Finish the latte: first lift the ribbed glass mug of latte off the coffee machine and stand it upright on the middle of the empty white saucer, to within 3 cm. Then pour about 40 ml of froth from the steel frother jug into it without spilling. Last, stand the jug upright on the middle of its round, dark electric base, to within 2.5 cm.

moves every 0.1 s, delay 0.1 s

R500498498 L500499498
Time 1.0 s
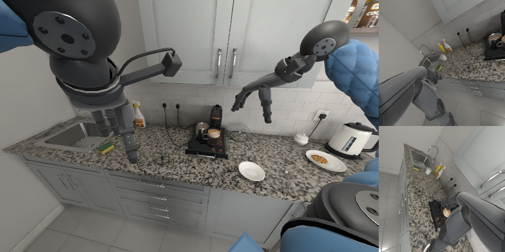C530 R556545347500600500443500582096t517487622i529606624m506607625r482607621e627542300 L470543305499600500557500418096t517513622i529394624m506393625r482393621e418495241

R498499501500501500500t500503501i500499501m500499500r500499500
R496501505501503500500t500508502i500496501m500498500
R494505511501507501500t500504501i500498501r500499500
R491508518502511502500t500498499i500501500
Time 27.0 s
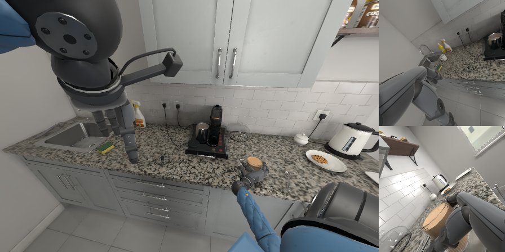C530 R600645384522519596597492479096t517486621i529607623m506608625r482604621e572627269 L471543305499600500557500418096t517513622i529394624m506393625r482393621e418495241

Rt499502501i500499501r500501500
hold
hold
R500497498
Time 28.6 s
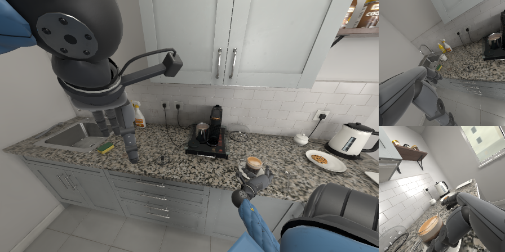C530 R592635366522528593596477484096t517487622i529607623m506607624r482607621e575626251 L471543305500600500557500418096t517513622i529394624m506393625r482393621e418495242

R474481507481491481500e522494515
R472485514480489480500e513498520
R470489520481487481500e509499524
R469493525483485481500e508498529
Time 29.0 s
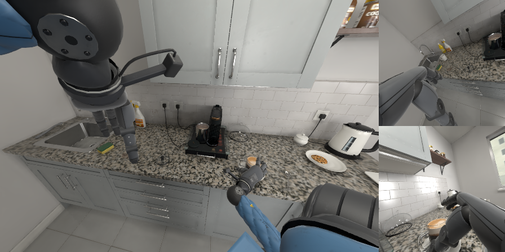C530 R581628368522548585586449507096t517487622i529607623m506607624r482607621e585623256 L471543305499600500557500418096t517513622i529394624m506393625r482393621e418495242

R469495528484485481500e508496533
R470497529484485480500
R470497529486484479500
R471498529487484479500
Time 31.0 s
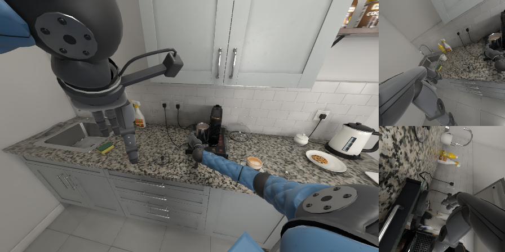C530 R520628421553534578421486560096t517487622i529607623m506607624r482607621e573602320 L471543304499600500557500418096t517513622i529394624m506393625r482393621e418495241

R496500522496494486500
R498499515497495491500
R500498508498497496500
R501498502499499499500
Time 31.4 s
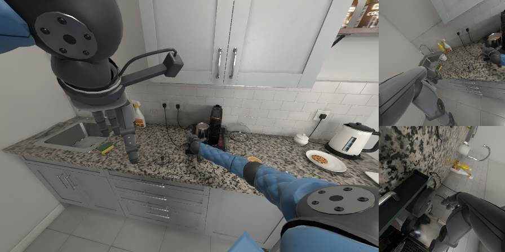C530 R518628431552526581415509552096t517487622i529607623m506607624r482607621e567596326 L471543304499600500557500418096t517513622i529394624m506393625r482393621e418495241

hold
hold
hold
hold
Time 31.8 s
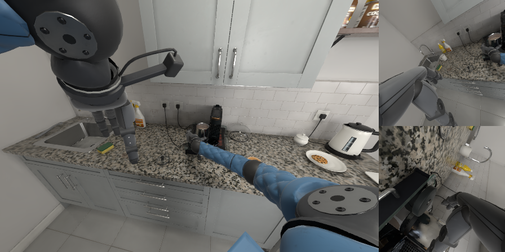C530 R518628433552526581415510551096t517487622i529607623m506607624r482607621e566595326 L471543304499600500557500418096t517513622i529394624m506393625r482393621e418495241

hold
hold
hold
hold
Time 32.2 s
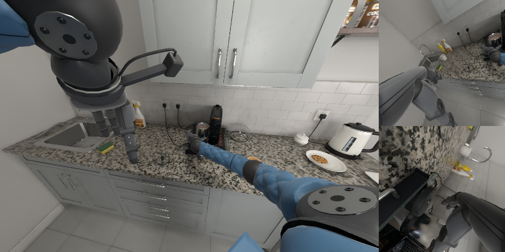C530 R518628432552526581415510551096t517487622i529607623m506607624r482607621e566596326 L471543304499600500557500418096t517513622i529394624m506393625r482393621e418495241

hold
hold
hold
hold
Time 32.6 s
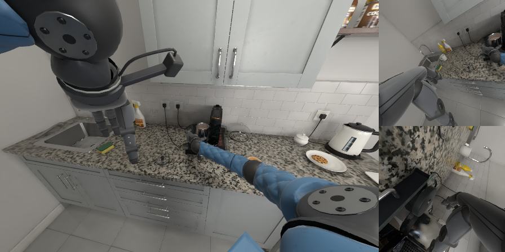C530 R518628432552526581415510551096t517487622i529607623m506607624r482607621e566596326 L471543304499600500557500418096t517513622i529394624m506393625r482393621e418495241

hold
hold
hold
hold
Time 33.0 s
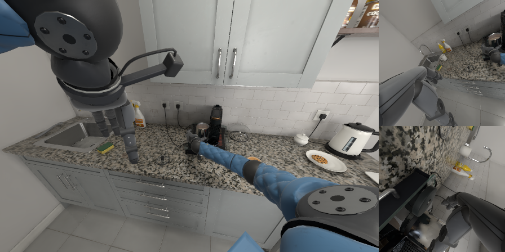C530 R518628432552526581415510551096t517487622i529607623m506607624r482607621e566596326 L471543304499600500557500418096t517513622i529394624m506393625r482393621e418495241

hold
hold
hold
hold
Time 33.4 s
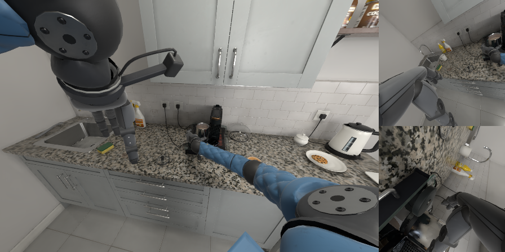C530 R518628432552526581415510551096t517487622i529607623m506607624r482607621e566596326 L471543304499600500557500418096t517513622i529394624m506393625r482393621e418495241

hold
hold
hold
hold
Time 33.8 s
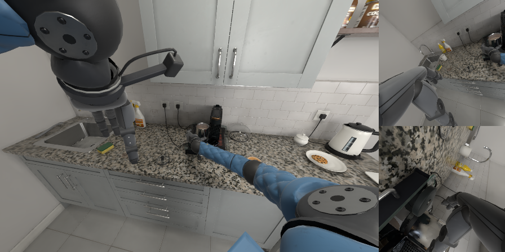C530 R518628432552526581415510551096t517487622i529607623m506607624r482607621e566596326 L471543304499600500557500418096t517513622i529394624m506393625r482393621e418495241

hold
hold
hold
hold
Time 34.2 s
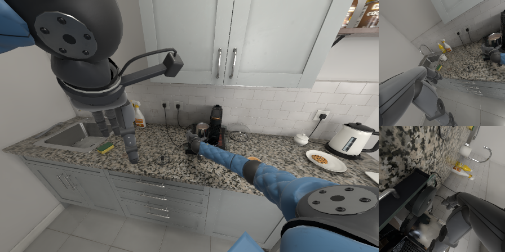C530 R518628432552526581415510551096t517487622i529607623m506607624r482607621e566596326 L471543304499600500557500418096t517513622i529394624m506393625r482393621e418495241

hold
hold
hold
hold
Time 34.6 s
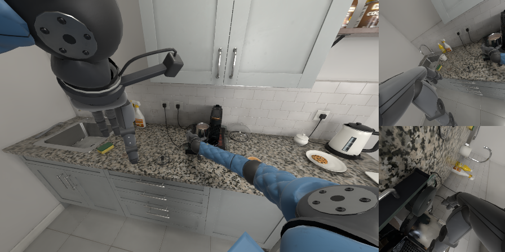C530 R518628432552526581415510551096t517487622i529607623m506607624r482607621e566596326 L471543304499600500557500418096t517513622i529394624m506393625r482393621e418495241

hold
hold
hold
hold
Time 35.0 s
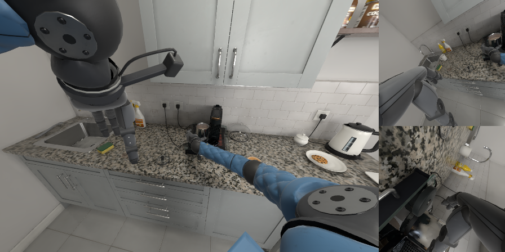C530 R518628432552526581415510551096t517487622i529607623m506607624r482607621e566596326 L471543304499600500557500418096t517513622i529394624m506393625r482393621e418495241

hold
hold
hold
hold
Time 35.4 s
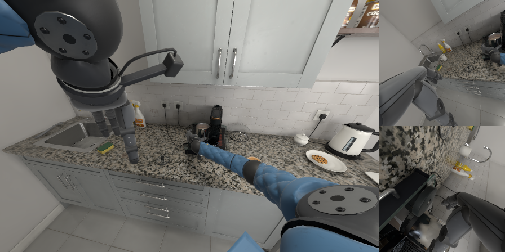C530 R518628432552526581415510551096t517487622i529607623m506607624r482607621e566596326 L471543304499600500557500418096t517513622i529394624m506393625r482393621e418495241

hold
hold
hold
hold
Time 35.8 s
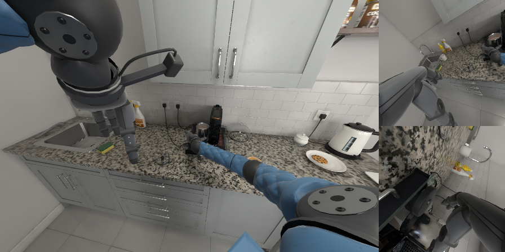C530 R518628432552526581415510551096t517487622i529607623m506607624r482607621e566596326 L471543304499600500557500418096t517513622i529394624m506393625r482393621e418495241

hold
hold
hold
hold
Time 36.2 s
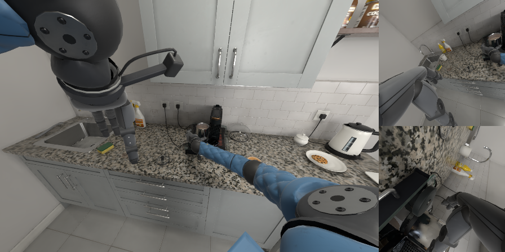C530 R518628432552526581415510551096t517487622i529607623m506607624r482607621e566596326 L471543304499600500557500418096t517513622i529394624m506393625r482393621e418495241

hold
hold
hold
hold
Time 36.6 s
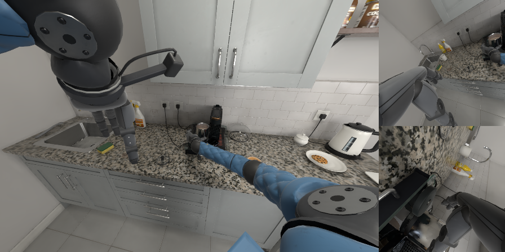C530 R518628432552526581415510551096t517487622i529607623m506607624r482607621e566596326 L471543304499600500557500418096t517513622i529394624m506393625r482393621e418495241

hold
hold
hold
hold
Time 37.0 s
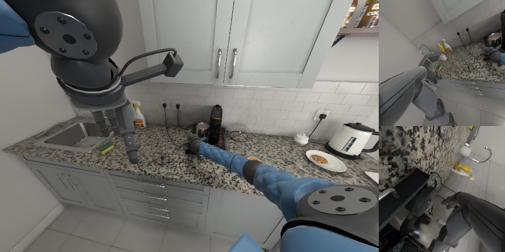C530 R518628432552526581415510551096t517487622i529607623m506607624r482607621e566596326 L471543304499600500557500418096t517513622i529394624m506393625r482393621e418495241

hold
hold
hold
hold
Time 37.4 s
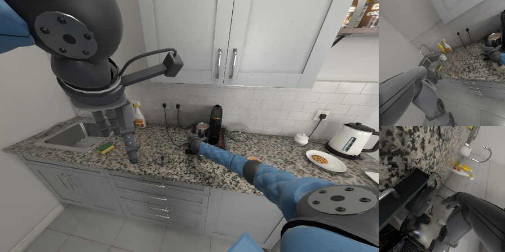C530 R518628432552526581415510551096t517487622i529607623m506607624r482607621e566596326 L471543304499600500557500418096t517513622i529394624m506393625r482393621e418495241

hold
hold
hold
hold
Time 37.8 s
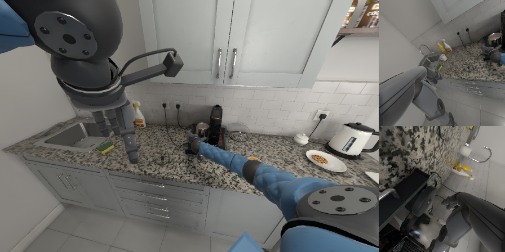C530 R518628432552526581415510551096t517487622i529607623m506607624r482607621e566596326 L471543304499600500557500418096t517513622i529394624m506393625r482393621e418495241

hold
hold
hold
hold
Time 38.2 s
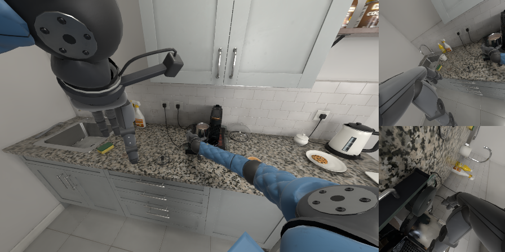C530 R518628432552526581415510551096t517487622i529607623m506607624r482607621e566596326 L471543304499600500557500418096t517513622i529394624m506393625r482393621e418495241

hold
hold
hold
hold
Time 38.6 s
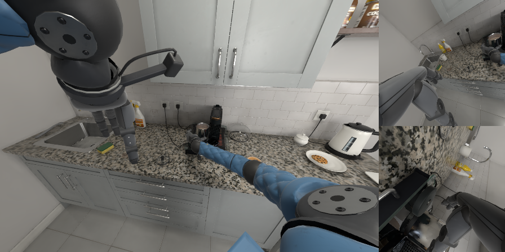C530 R518628432552526581415510551096t517487622i529607623m506607624r482607621e566596326 L471543304499600500557500418096t517513622i529394624m506393625r482393621e418495241

hold
hold
hold
R501499501
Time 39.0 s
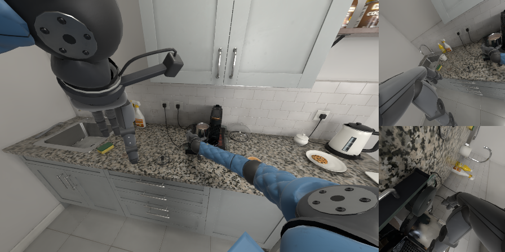C530 R518628432552526581415510551096t517487622i529607623m506607624r482607621e566596326 L471543304499600500557500418096t517513622i529394624m506393625r482393621e418495241

R503500505
R506502510
R510503514
R512504518
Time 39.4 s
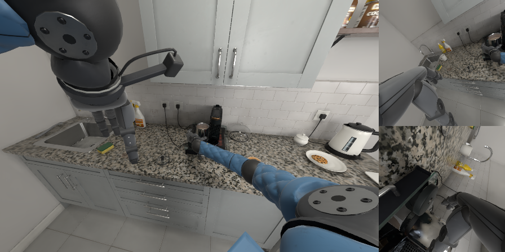C530 R520629435552526581415510551096t517487622i529607623m506607624r482607621e565595327 L471543304499600500557500418096t517513622i529394624m506393625r482393621e418495241

R512505520
R511504518
R510503515
R508502511
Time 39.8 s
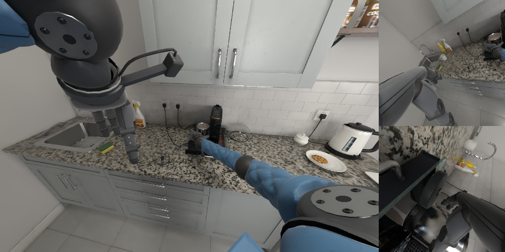C530 R525632445552526581415510551096t517487622i529607623m506607624r482607621e558592330 L471543304499600500557500418096t517513622i529394624m506393625r482393621e418495241

R506501507
R505500504
R503499501
hold
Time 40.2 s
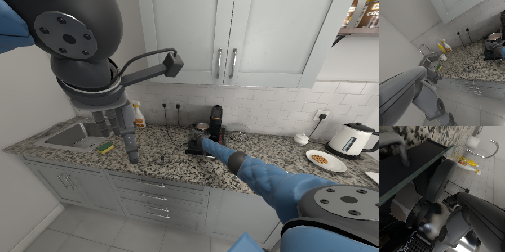C530 R528634449552526581415510551096t517487622i529607623m506607624r482607621e552589331 L471543304499600500557500418096t517513622i529394624m506393625r482393621e418495241

hold
Rt501501500
hold
hold
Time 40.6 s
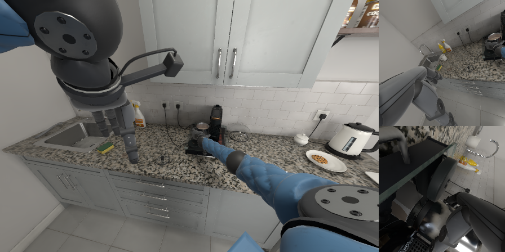C530 R528634450552526581415510551096t517487622i529607623m506607624r482607621e551589331 L471543304499600500557500418096t517513622i529394624m506393625r482393621e418495241

hold
Rt500499500
hold
R501496497
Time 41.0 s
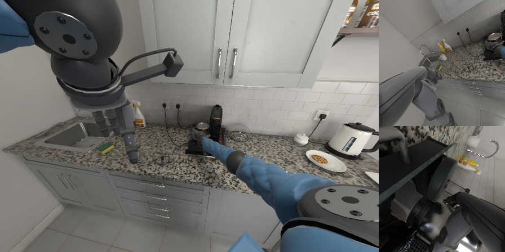C530 R528634450552526581415510551096t517487622i529607623m506607624r482607621e551589331 L471543304499600500557500418096t517513622i529394624m506393625r482393621e418495241

hold
R500497497
hold
R500497497
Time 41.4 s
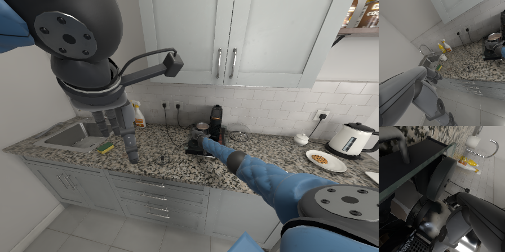C530 R528634450552526581415510551096t517487622i529607623m506607624r482607621e551589331 L471543304499600500557500418096t517513622i529394624m506393625r482393621e418495241

Rt500509502i499493502m500498500r500498500
Rt500512502i499491502m500495500r500495500
Rt499506502i499492501m500495500
Ri500499500m500495500r500496500
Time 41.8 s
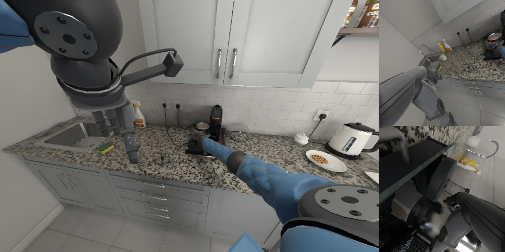C530 R528634450552526581415510551094t517492623i529602625m506605624r482604621e551589331 L471543304499600500557500418096t517513622i529394624m506393625r482393621e418495241

Ri500501500m500495500r500496500
Rt500503501m500495500r500496500
Rt500501500m500495500r500496500
Rt500508502i499493502m500498500r500495500
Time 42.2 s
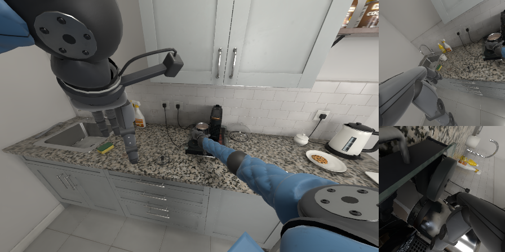C530 R528634450552526581415510551094t516491623i529603624m506599624r483599621e551589331 L471543304499600500557500418096t517513622i529394624m506393625r482393621e418495241

Rt501526504i499484503m500494501
Rt501543502i498475503m500489500
Rt502548500i498472502m500487500r500493500
Rt501545499m500486499
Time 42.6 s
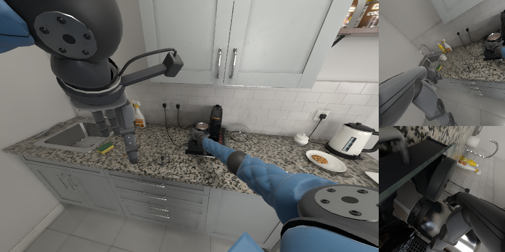C530 R528634450552526581415510551088t517495624i529601625m506598625r483596621e551589331 L471543304500600500557500418096t517513622i529394624m506393625r482393621e418495241

Ri498472502r501492501
Rt501542499i498473502m500485500r501491501
R500497497500500499500i498473502
hold
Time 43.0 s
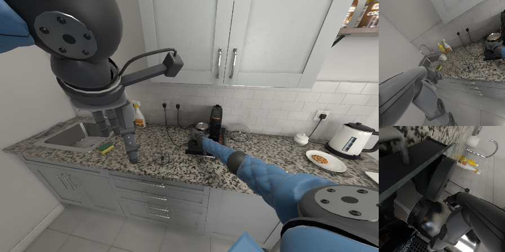C530 R528634449552526581415509551084t517498624i528600625m506598625r483596621e552589331 L471543304499600500557500418096t517513622i529394624m506393625r482393621e418495241

hold
hold
hold
hold
